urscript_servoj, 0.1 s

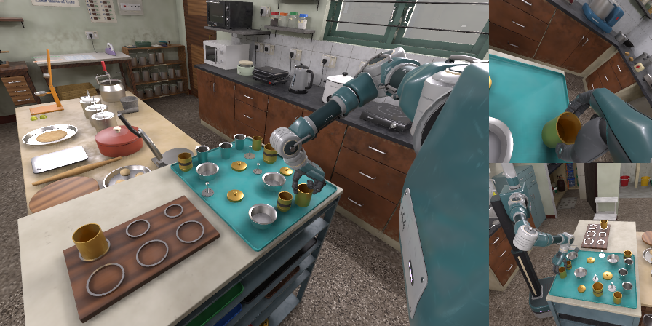R joints 81 81 -121 119 -107 94 9, 253 -400 62, 0 0 -100, -82 -57 0, 47, tips 15 15 124, 24 77 126, 6 77 125, -10 40 64, -21 39 57. Torso joints 838. Base. Camera 207 234 559, 33 -76 -56, -90 -43 5
servoj([1.4205, 1.4097, -2.1031, 2.0715, -1.8601, 1.6417, 0.1523])
rq_move(131)
set_thumb([0.015, 0.015, 0.124])
set_index([0.024, 0.077, 0.126])
set_middle([0.006, 0.077, 0.125])
set_ring([-0.010, 0.040, 0.064])
set_little([-0.021, 0.039, 0.057])
set_torso([0.838])
set_base([0.000, 0.000, 0.0000])

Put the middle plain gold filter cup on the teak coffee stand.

rq_move(171)
set_thumb([0.016, 0.033, 0.121])
set_index([0.023, 0.067, 0.124])
set_middle([0.006, 0.067, 0.123])
set_ring([-0.010, 0.040, 0.061])
set_little([-0.020, 0.039, 0.055])
